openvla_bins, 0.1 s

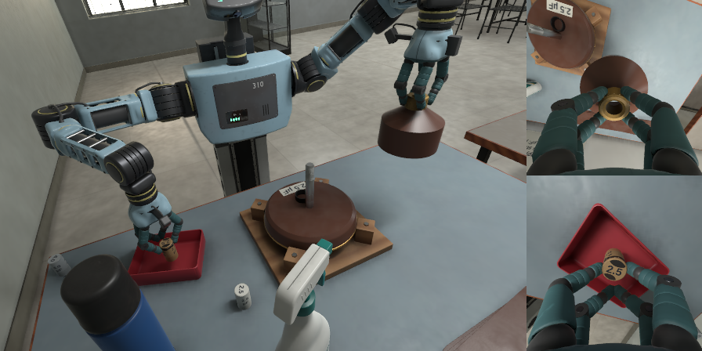R -240 153 695, 9 80 59, -71 46 -53, 23, tips 19 -19 129, 19 20 130, -19 5 130, -19 -5 130. L 317 -158 602, 8 81 59, 78 -42 47, 15, tips 19 15 130, 19 -16 130, -19 -16 130, -19 16 130. Base. Camera 1459, -9 -81 -58

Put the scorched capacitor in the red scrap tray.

128 132 131 128 128 128 18 128 128 128 128 128 128 128 128 128 128 128 128 128 128 128 128 128 128 0 128 128 128 128 128 128 128 128 128 128 128 128 128 128 128
